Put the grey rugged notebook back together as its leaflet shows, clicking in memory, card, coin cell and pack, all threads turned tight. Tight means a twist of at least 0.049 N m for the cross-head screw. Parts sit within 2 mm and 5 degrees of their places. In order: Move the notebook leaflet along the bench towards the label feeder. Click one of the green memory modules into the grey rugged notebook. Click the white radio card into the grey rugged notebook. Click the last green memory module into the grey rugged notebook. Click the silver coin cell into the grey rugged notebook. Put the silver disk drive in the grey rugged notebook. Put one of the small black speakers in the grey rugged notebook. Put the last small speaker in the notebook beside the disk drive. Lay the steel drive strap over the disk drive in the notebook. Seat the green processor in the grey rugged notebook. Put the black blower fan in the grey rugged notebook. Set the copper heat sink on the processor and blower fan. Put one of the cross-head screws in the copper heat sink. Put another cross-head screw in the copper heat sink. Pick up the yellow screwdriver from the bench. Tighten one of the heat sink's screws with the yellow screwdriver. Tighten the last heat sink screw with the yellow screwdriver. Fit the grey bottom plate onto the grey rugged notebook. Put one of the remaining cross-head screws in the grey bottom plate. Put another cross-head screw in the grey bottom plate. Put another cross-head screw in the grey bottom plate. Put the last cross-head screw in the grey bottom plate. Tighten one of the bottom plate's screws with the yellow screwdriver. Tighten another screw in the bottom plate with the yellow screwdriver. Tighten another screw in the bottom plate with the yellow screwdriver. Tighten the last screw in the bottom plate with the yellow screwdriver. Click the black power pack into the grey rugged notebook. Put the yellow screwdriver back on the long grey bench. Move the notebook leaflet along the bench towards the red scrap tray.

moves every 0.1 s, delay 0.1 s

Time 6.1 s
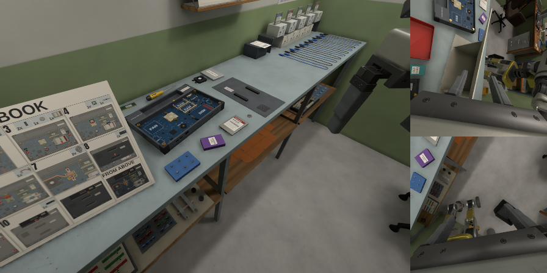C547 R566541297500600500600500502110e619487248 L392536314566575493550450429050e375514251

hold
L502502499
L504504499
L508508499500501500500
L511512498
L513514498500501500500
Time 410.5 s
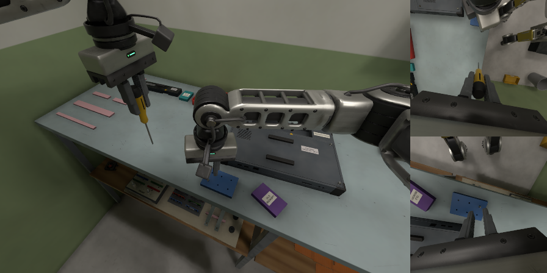C547 R504597310501600500400501492019e576541303 L467551323502600500453501412021e404510290

R501509500
R500505500
R500503500
hold
hold
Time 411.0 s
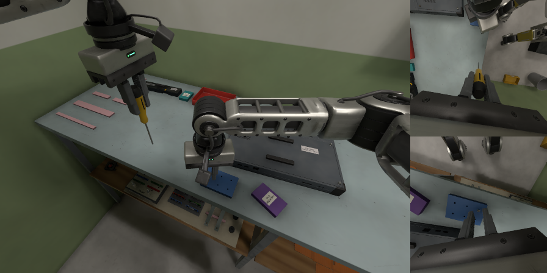C547 R504601310500600500400500491019e576543303 L467551323502600500453501412021e404510290

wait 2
R500501500
R500503501
R500506501
R499507500
R499508500
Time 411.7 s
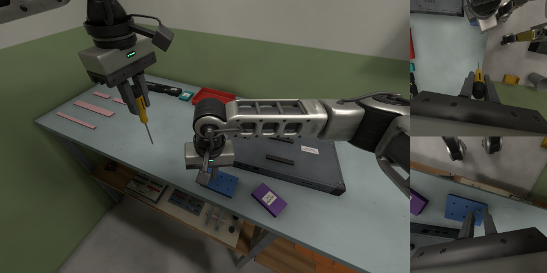C547 R504603311500600500400500492019e576544303 L467551323502600500453501412021e404510290

R500507500
R500505500
hold
R500501500
R500500500500500500481
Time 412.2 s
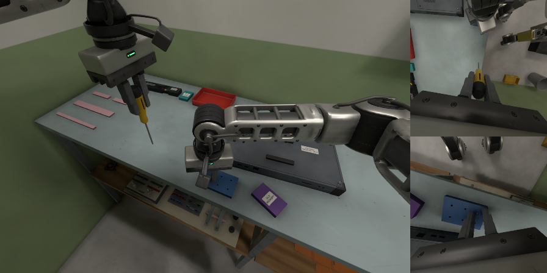C547 R504606311500600500400500492019e575545302 L467551323502600500453501412021e404510290

hold
R500500500
hold
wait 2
R500495500
R500488500
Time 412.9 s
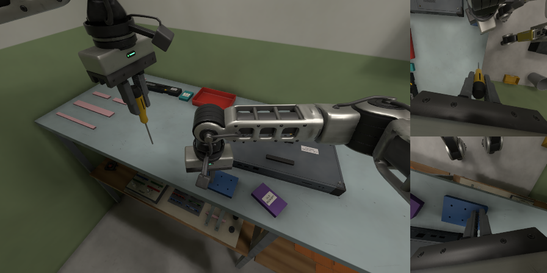C547 R504606311500600500400500492006e575545302 L467551323502600500453501412021e404510290

R501478502500501500500
R503471505500502500500
R508472515500507500500
R513478527500514500500
R520487541500521500500
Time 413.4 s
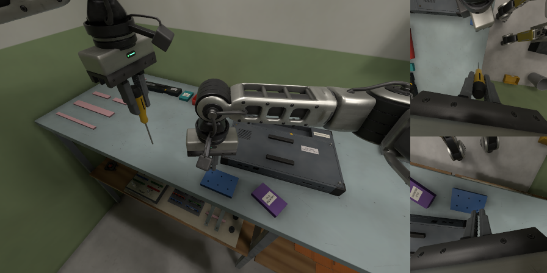C546 R506593315500600500400500499006e577540303 L467551323502600500453501412021e404510290

R526494551500526499500
R529499557500529500500
R529500559500529500500
R529500559501529500500
R528501557501529500500
